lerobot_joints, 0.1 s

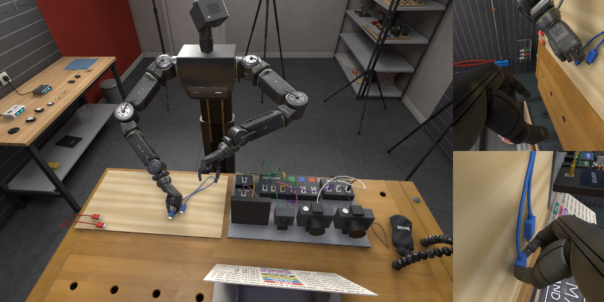R joints 64 33 -98 75 14 -9 0, 647 -102 20, 76 -8 -64, 10 99 0, 7, tips 13 25 104, 14 52 105, 6 36 57, -8 34 51, -18 33 46. L joints 76 44 -86 101 58 -26 -34, 613 63 203, 75 -6 -66, 0 100 -10, 30, tips 12 -10 105, 13 -69 105, 5 -37 62, -8 -34 55, -18 -33 49. Torso joints 845. Base. Camera 1230 216 925, -73 -9 -68, -9 100 -4
{"right_j1.pos": 63.8, "right_j2.pos": 33.5, "right_j3.pos": -97.6, "right_j4.pos": 75.4, "right_j5.pos": 13.7, "right_j6.pos": -9.1, "right_j7.pos": -0.2, "right_grip.pos": 8, "right_thumb_x.pos": 12.5, "right_thumb_y.pos": 24.9, "right_thumb_z.pos": 104.2, "right_index_x.pos": 14.1, "right_index_y.pos": 51.8, "right_index_z.pos": 105.2, "right_middle_x.pos": 5.6, "right_middle_y.pos": 36.4, "right_middle_z.pos": 56.8, "right_ring_x.pos": -8.1, "right_ring_y.pos": 33.7, "right_ring_z.pos": 51.2, "right_little_x.pos": -17.6, "right_little_y.pos": 33.3, "right_little_z.pos": 46.1, "left_j1.pos": 75.6, "left_j2.pos": 43.6, "left_j3.pos": -86.1, "left_j4.pos": 100.9, "left_j5.pos": 57.8, "left_j6.pos": -25.6, "left_j7.pos": -34.2, "left_grip.pos": 38, "left_thumb_x.pos": 12.5, "left_thumb_y.pos": -10.0, "left_thumb_z.pos": 104.9, "left_index_x.pos": 12.7, "left_index_y.pos": -69.1, "left_index_z.pos": 105.2, "left_middle_x.pos": 5.3, "left_middle_y.pos": -36.7, "left_middle_z.pos": 62.0, "left_ring_x.pos": -8.4, "left_ring_y.pos": -33.9, "left_ring_z.pos": 55.4, "left_little_x.pos": -18.3, "left_little_y.pos": -33.4, "left_little_z.pos": 49.4, "t1.pos": 844.7, "forward.pos": 0.0, "left.pos": 0.0, "turn_left.pos": 0.0}

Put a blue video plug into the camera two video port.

{"right_j1.pos": 63.6, "right_j2.pos": 33.5, "right_j3.pos": -97.5, "right_j4.pos": 75.4, "right_j5.pos": 13.6, "right_j6.pos": -9.1, "right_j7.pos": -0.2, "right_grip.pos": 0, "right_thumb_x.pos": 14.8, "right_thumb_y.pos": 43.3, "right_thumb_z.pos": 97.5, "right_index_x.pos": 16.3, "right_index_y.pos": 33.8, "right_index_z.pos": 98.2, "right_middle_x.pos": 5.6, "right_middle_y.pos": 36.4, "right_middle_z.pos": 54.1, "right_ring_x.pos": -8.1, "right_ring_y.pos": 33.8, "right_ring_z.pos": 49.6, "right_little_x.pos": -17.5, "right_little_y.pos": 33.3, "right_little_z.pos": 44.3, "left_j1.pos": 75.6, "left_j2.pos": 43.6, "left_j3.pos": -86.0, "left_j4.pos": 100.9, "left_j5.pos": 57.7, "left_j6.pos": -25.5, "left_j7.pos": -34.2, "left_grip.pos": 38, "left_thumb_x.pos": 12.5, "left_thumb_y.pos": -9.8, "left_thumb_z.pos": 104.9, "left_index_x.pos": 12.7, "left_index_y.pos": -69.3, "left_index_z.pos": 105.2, "left_middle_x.pos": 5.2, "left_middle_y.pos": -36.7, "left_middle_z.pos": 62.0, "left_ring_x.pos": -8.2, "left_ring_y.pos": -34.2, "left_ring_z.pos": 55.3, "left_little_x.pos": -18.1, "left_little_y.pos": -33.4, "left_little_z.pos": 49.4, "t1.pos": 844.7, "forward.pos": 0.0, "left.pos": -0.1, "turn_left.pos": 0.0}
